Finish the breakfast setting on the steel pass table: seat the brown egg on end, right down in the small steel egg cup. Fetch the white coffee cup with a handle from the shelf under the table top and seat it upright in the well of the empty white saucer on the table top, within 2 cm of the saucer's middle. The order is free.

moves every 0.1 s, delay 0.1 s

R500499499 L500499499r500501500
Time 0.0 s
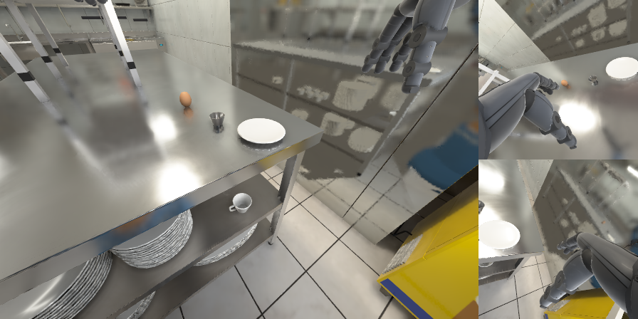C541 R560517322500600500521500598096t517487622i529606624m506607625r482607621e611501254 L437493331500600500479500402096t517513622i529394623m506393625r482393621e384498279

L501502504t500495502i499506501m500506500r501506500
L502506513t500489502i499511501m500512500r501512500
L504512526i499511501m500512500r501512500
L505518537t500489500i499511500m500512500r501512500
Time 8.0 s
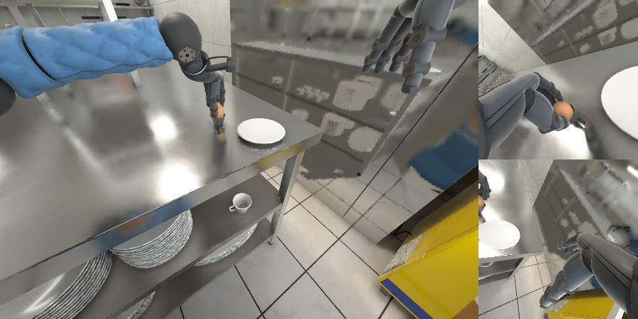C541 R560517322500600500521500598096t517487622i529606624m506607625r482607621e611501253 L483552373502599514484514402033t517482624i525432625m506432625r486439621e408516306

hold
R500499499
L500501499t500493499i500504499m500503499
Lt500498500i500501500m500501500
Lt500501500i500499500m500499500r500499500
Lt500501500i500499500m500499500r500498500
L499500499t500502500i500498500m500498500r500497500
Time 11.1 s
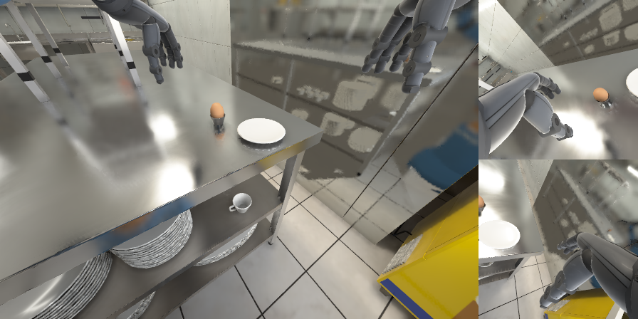C541 R560517322500600500521500598096t517487622i529606624m506607625r482607621e611501254 L456524363502599514484514402074t517499623i528408625m506408625r483408621e389509292

R500500498
R498509497501501503500
R497521497503502505500
R495535496504504508500
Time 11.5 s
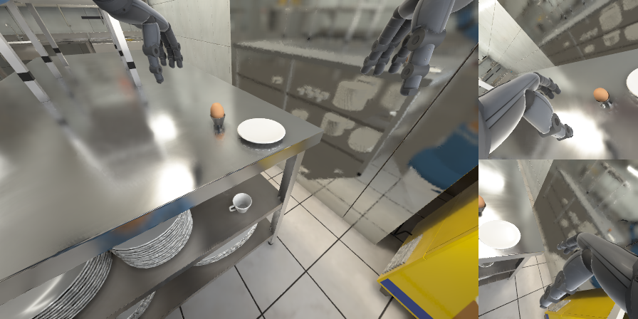C541 R560518322500600500521500598096t517487622i529606623m506607625r482607621e612503253 L456523363502599514484514402074t517499623i528408625m506408625r483408621e390508292

R493545495504505511500
R491550494504506511500e518528496
R491552494503507511500e515526497
R490552494502507511500e513528498
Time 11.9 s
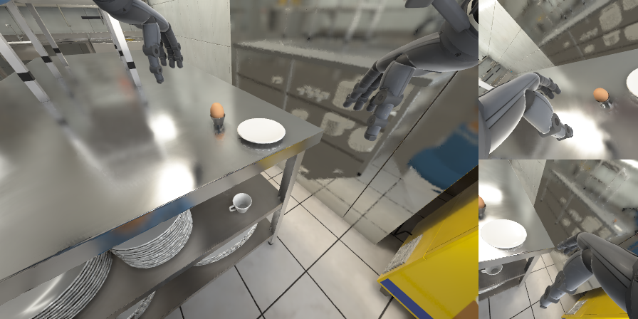C541 R556535321487599506528497596096t517487622i529606623m506607625r482607621e620513251 L457524363502599514484514402074t517499623i528408625m506408625r483408621e390509292

R491553495502507511500e510529500
R490551494501507511500 L500498498
R489552494500507510500
R487552496501506509500
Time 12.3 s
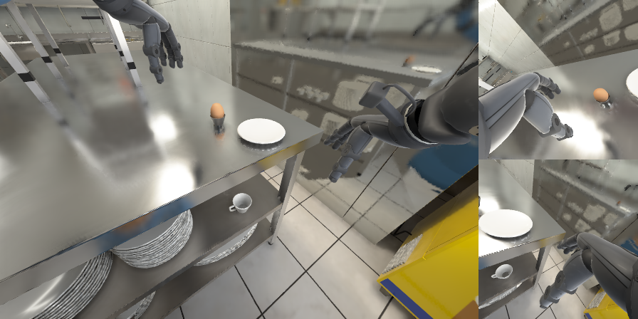C541 R551561319470594513539500592096t517487622i529606623m506607625r482607621e624525251 L457524363502599514484514402074t517499623i528408625m506408625r483408621e390509293

R484550496501505508500e497529510
R481549495501505507500e493528514
R478548496502504505500e488531518
R475547497503503504500e484534520
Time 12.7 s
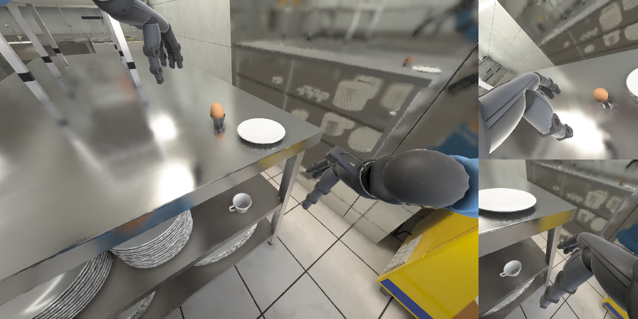C541 R544584317460590517547504588096t517487622i529606623m506607625r482607621e623538255 L456524363502599514484514402074t517499623i528408625m506408625r483408621e390509292

R473545498504503503500e480535520
R472544502504502502500e475535521
R471542507504502501500e472535520
R472541515503502501500e470532518
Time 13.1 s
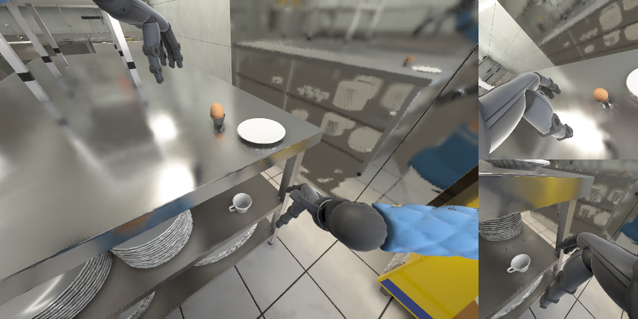C541 R532605317456587523550502587096t517487622i529606623m506607625r482607621e615553264 L456523363502599514484514402074t517499623i528408625m506408625r483408621e390509292

R474538523502502501500e470528516
R478534531502502502500e470524514
R481530536e471519512
R484524537502501501500e472514511
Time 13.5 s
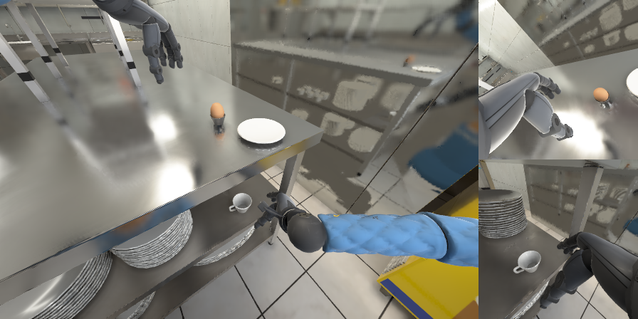C541 R520623327455585527552501585096t517487622i529606623m506607625r482607621e602566272 L456524363502599514484514402074t517499623i528408625m506408625r483408621e390509292

R488519535502502501500e474511509
R492513528e480508507
R496507520e486505505
R499502510
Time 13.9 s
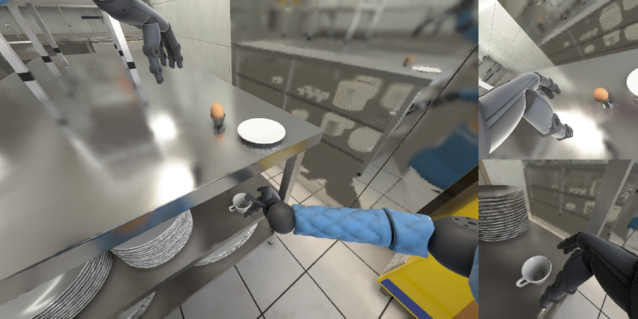C541 R514633342455584529554500584096t517487622i529606623m506607625r482607621e591571276 L456524363502599514484514402074t517499623i528408625m506408625r483408621e390509292

hold
hold
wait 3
R501497499
hold
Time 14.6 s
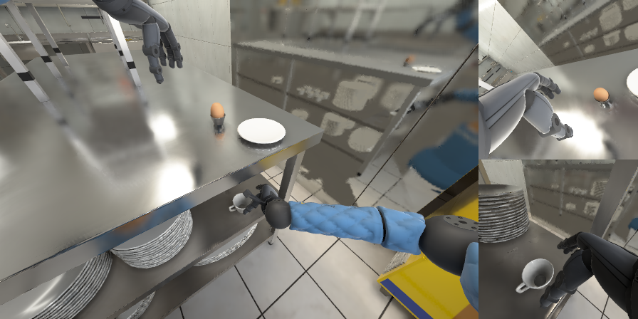C541 R514633345455584529554500584096t517487622i529606623m506607625r482607621e589571276 L456524363502599514484514402074t517499623i528408625m506408625r483408621e390509292

hold
hold
R499500501500497501500
R497503504500494501500
R490512508500492500500
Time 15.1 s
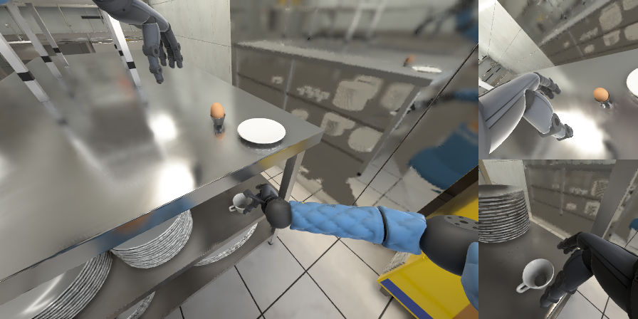C541 R514633345454584529552500585096t517487622i529606623m506607625r482607621e590571276 L456524363502599514484514402074t517499623i528408625m506408625r483408621e390509292

R483520510500490500500
R482521509500493500500e478508504
R486517507500497500500
R489511505
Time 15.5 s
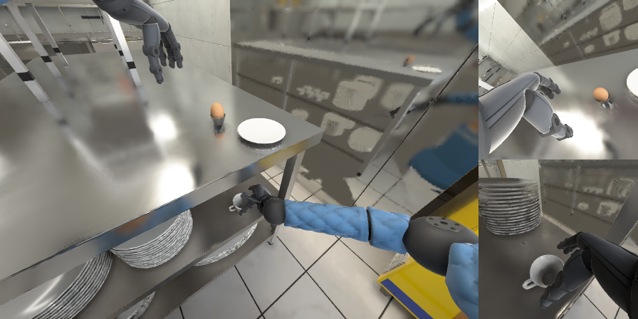C541 R508641349451584522542500591096t517487622i529606623m506607625r482607621e584574278 L456524363502599514484514402074t517499623i528408625m506408625r483408621e390509292

R492509502
hold
R499500500
hold
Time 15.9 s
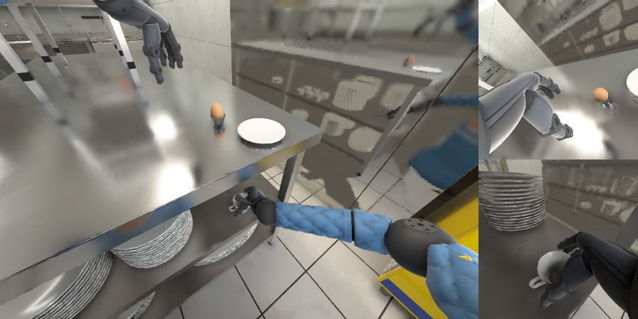C541 R504646351450584522541500591096t517487622i529606623m506607625r482607621e578576278 L456524363502599514484514402074t517499623i528408625m506408625r483408621e390509292

hold
Rt500502501i500498501m500497500r500497500
Rt500508502i499492501m500492500r501492500
Rt500511501i499489501m500488500r501488500
Rt500510501i499489500m500488500r501488500
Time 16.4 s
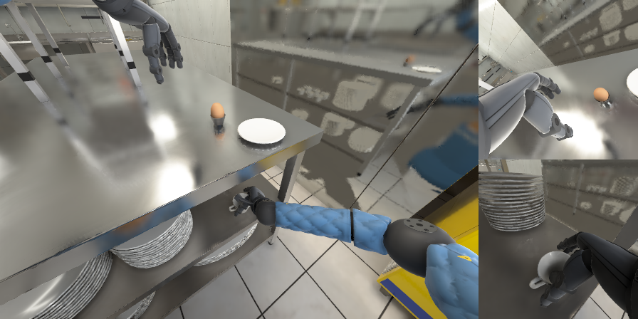C541 R504646351450584522541500591096t517490623i529603624m506604625r482603621e578577278 L456524363502599514484514402074t517499623i528408625m506408625r483408621e390509292

R501498499t500512500i499489500m500488500r501488500
Rt500512500i499488500m500488500r501488500
Rt500502500i500499500m500498500r500495500
Rt500502500i500499500m500503500
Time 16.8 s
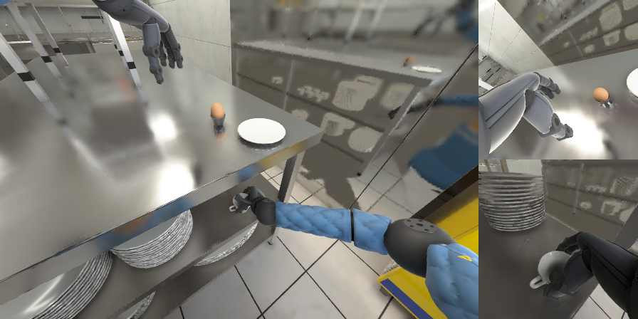C541 R504646351450584522541500591070t517503624i527590625m506589625r484588621e578577278 L456524363502599514484514402074t517499623i528408625m506408625r483408621e390509292

Rt501506501i500497501m500504500r500501500
Rt501509501i500494501m500501500
R500497499m500499500
R501489497t501509500i499491500m500496500r500498500
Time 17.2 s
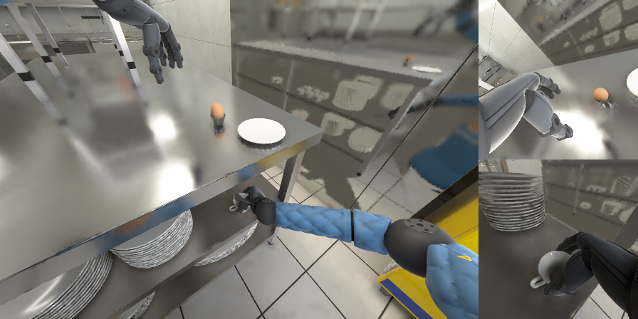C541 R504646351450584522541500591070t517504624i528591625m506590625r484586621e578577278 L456524363502599514484514402074t517499623i528408625m506408625r483408621e390509292

R503480493
R508474482r500498500e520487500
R513473469e529486496
R518475460e535489490
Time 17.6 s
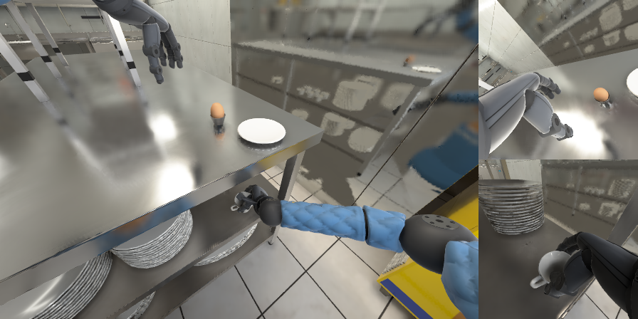C541 R506637345450584522541500591067t517505624i527589625m506587625r484585621e583573278 L456524363502599514484514402074t517499623i528408625m506408625r483408621e390509292

R523476458e537491486
R528472463e538486485
R531466470e538480484
R533462477e537475483
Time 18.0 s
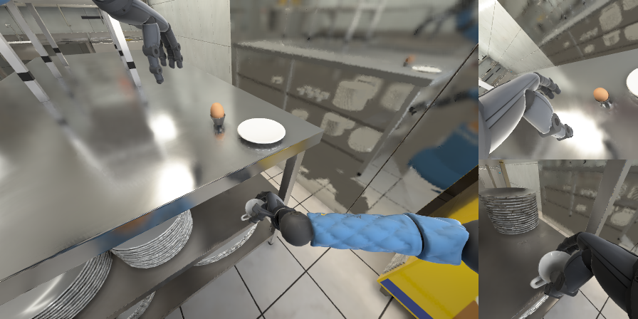C541 R516626329450584523541500591067t517505624i527589625m506587625r484584621e599568272 L456524363502599514484514402074t517499623i528408625m506408625r483408621e390509292

R533459482e535472481
R533457485e533470479
R532456487e531469476
R531455489e528469475
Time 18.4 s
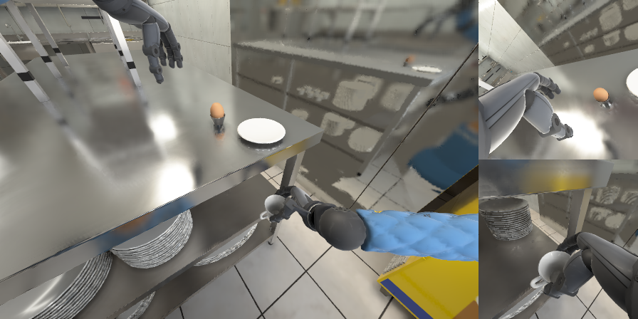C541 R530608321450584523541500591067t517505624i527589625m506587625r484584621e615556264 L456524363502599514484514402074t517499623i528408625m506408625r483408621e390509292

R528452490e525469474
R525451492e521470474
R522449493e517471475
R517447495e511472480
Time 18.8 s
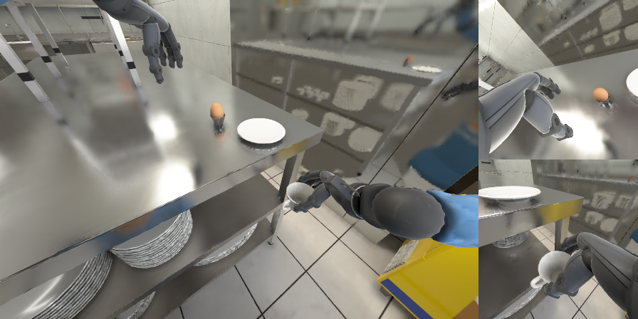C541 R542588317450584522541500591067t517505624i527589625m506587625r484584621e626542252 L456524363502599514484514402074t517499623i528408625m506408625r483408621e389509292

R512446498e507473485
R505445503e501474494
R498446507e494476504
R489448511e487474513
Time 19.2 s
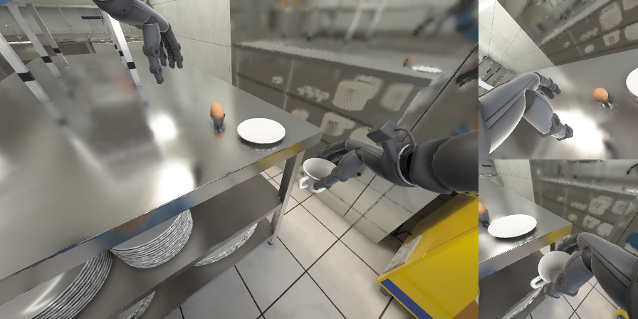C541 R546565318450584522541500591067t517505624i527589625m506587625r484584621e629530245 L456524363502599514484514402074t517499623i528408625m506408625r483408621e389509292

R482451516e482475520
R476458523e475477527
R472465530e471480530
R471472535e466484532
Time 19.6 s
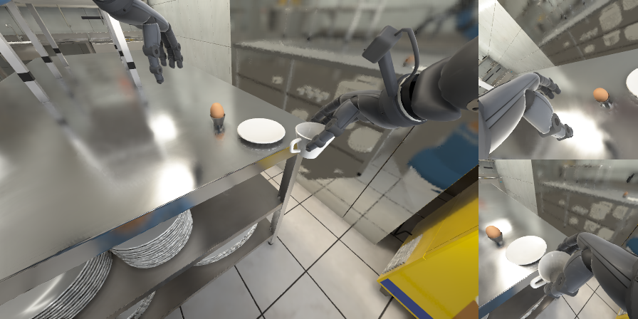C541 R538546327450584522541501591067t517505624i527589625m506587625r484584621e621519253 L457524363502599514484514402074t517499623i528408625m506408625r483408621e390509292

R470477538e463488532
R469484540e461492531
R469491540
R473503536
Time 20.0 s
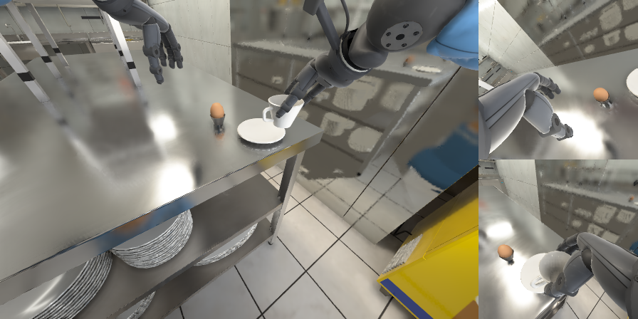C541 R525537344450584521541501591067t517505624i527589625m506587625r484584621e605512266 L456524363502599514484514402074t517499623i528408625m506408625r483408621e390509292

R478515530
R488520518
R496517507
R500509500
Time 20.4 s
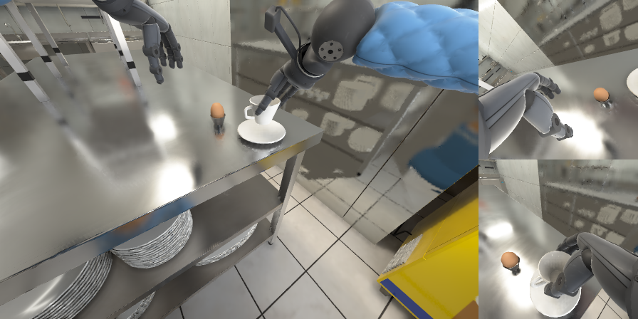C541 R517544355451584521541501591067t517505624i527589625m506587625r484584621e594515275 L456524363502599514484514402074t517499623i528408625m506408625r483408621e390509292

R501502498
hold
R501499499500499500500
hold
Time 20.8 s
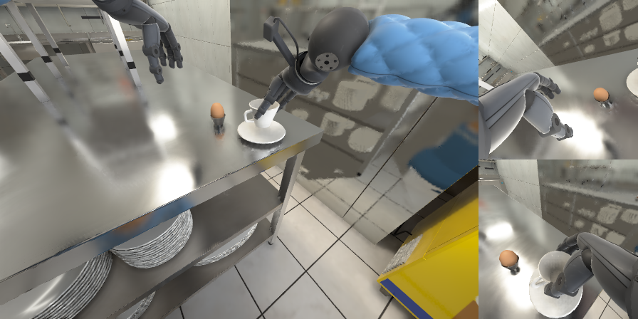C541 R517545356450584522541500591067t517505624i527589625m506587625r484584621e594517276 L456524363502599514484514402074t517499623i528408625m506408625r483408621e390509292

hold
hold
R501501498
R500503498
R500504499t502509501
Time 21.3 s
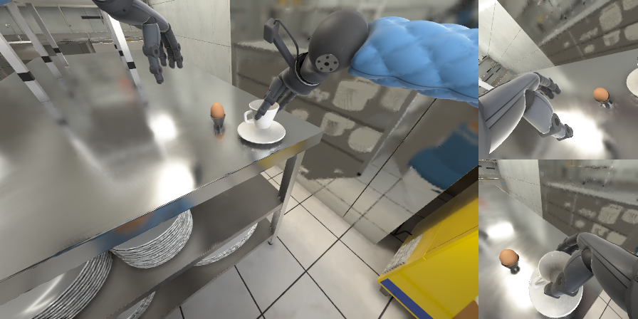C541 R517546355450584521540500592067t517505624i527589625m506587625r484584621e594517276 L456524363502599514484514402074t517499623i528408625m506408625r483408621e390509292

R500503499e499501501
R500504498
R500503498
R501504499
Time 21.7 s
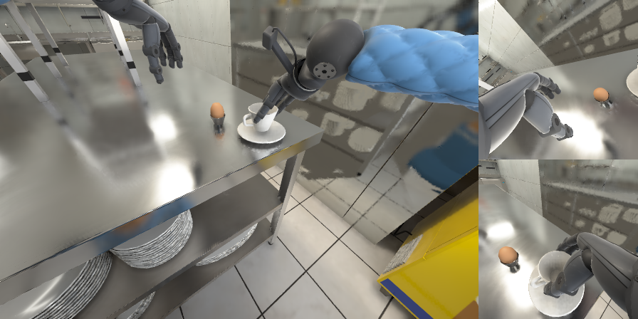C541 R516548355450584522540500592067t517505624i527590625m506587625r484584621e594517276 L456524363502599514484514402074t517499623i528408625m506408625r483408621e390509292

R501504499
R501504499
R501503499
R501502498
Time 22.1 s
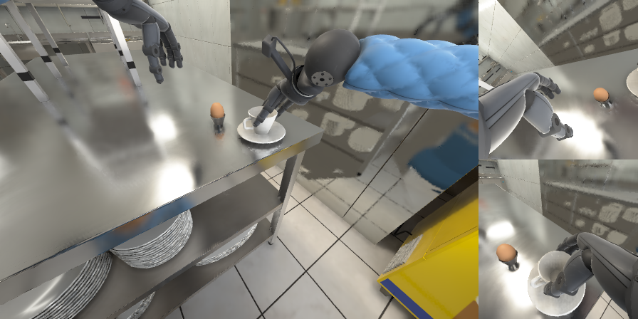C541 R516551355450584521540500592067t517505624i527590625m506587625r484584621e594519276 L456524363502599514484514402074t517499623i528408625m506408625r483408621e390508292

hold
hold
R501498499500500500500
hold
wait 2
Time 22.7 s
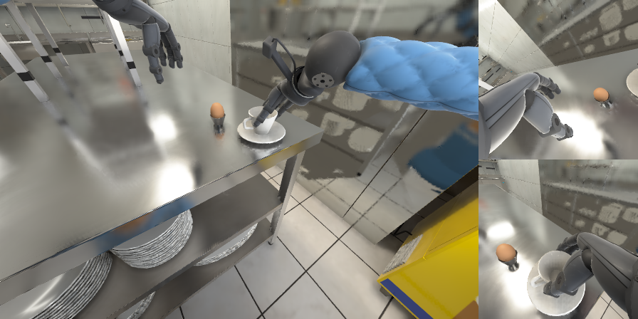C541 R516551355450584522540500592067t518505624i527590625m506587625r484584621e595519276 L456524363502599514484514402074t517499623i528408625m506408625r483408621e390509292

hold
R500500499t500505500i500496500
R500501499t500501500i500499500
R500502499t500499500i500501500m500501500r500501500
Rt500498500i500502500m500502500r500502500
Rt500498500i500502500m500503500r500503500
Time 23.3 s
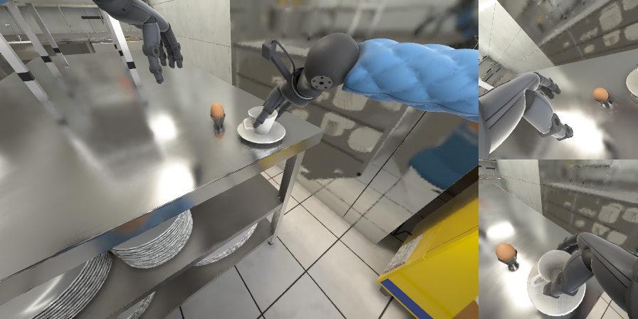C541 R516552356450584522540500592069t518504624i528591624m506587625r484584621e595519277 L456524363502599514484514402074t517499623i528408625m506408625r483408621e390509292

Rt500497500i500503500m500504500r500504500
Rt500492500i501507500m500510500r499512500
Rt500488499i501508501m500514500r498517500
hold
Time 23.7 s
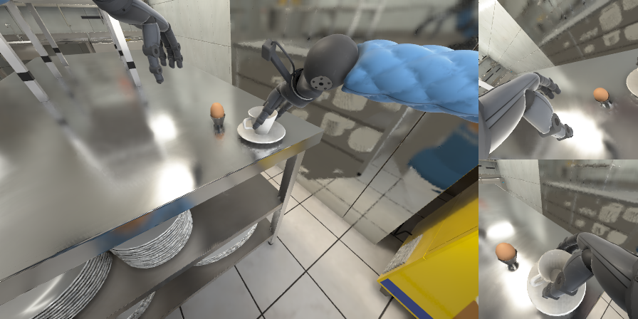C541 R516552356450584522540500592078t517500624i528595625m506592625r484590621e595520277 L456524363502599514484514402074t517499623i528408625m506408625r483408621e390509292

Rt500495499i500505500
hold
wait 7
R502496498
R504491497
